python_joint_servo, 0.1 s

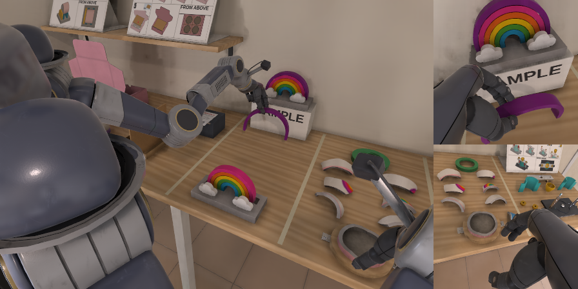R joints 83 53 -55 111 67 -89 24, 443 -340 211, 6 37 -93, 99 -17 0, 58, tips 15 10 124, 23 83 125, 6 83 125, -10 40 66, -22 39 59. L joints -14 67 51 52 -33 -61 17, 751 248 153, 25 -34 -91, -81 -59 -1, 18, tips 14 -28 124, 23 -61 126, 7 -61 125, -10 -43 56, -22 -41 51. Torso joints 567. Base. Camera 101 -403 576, 46 70 -55, 83 -56 -1
right.servo_j([1.449, 0.921, -0.951, 1.936, 1.171, -1.551, 0.421])
right.gripper.move(0.058)
right.move_thumb(0.015, 0.010, 0.124)
right.move_index(0.023, 0.083, 0.125)
right.move_middle(0.006, 0.083, 0.125)
right.move_ring(-0.010, 0.040, 0.066)
right.move_little(-0.022, 0.039, 0.059)
left.servo_j([-0.253, 1.165, 0.892, 0.916, -0.576, -1.059, 0.303])
left.gripper.move(0.018)
left.move_thumb(0.014, -0.028, 0.124)
left.move_index(0.023, -0.061, 0.126)
left.move_middle(0.007, -0.061, 0.125)
left.move_ring(-0.010, -0.043, 0.056)
left.move_little(-0.022, -0.041, 0.051)
torso.move(0.567)
base.move(0.000, 0.000, 0.000)

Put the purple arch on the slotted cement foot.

right.servo_j([1.449, 0.921, -0.950, 1.937, 1.171, -1.551, 0.421])
right.move_ring(-0.010, 0.041, 0.065)
right.move_little(-0.021, 0.039, 0.059)
left.servo_j([-0.367, 1.108, 0.909, 1.117, -0.561, -1.157, 0.267])
left.gripper.move(0.003)
left.move_thumb(0.017, -0.054, 0.115)
left.move_index(0.021, -0.047, 0.121)
left.move_middle(0.006, -0.050, 0.120)
left.move_ring(-0.010, -0.042, 0.056)
left.move_little(-0.021, -0.041, 0.051)
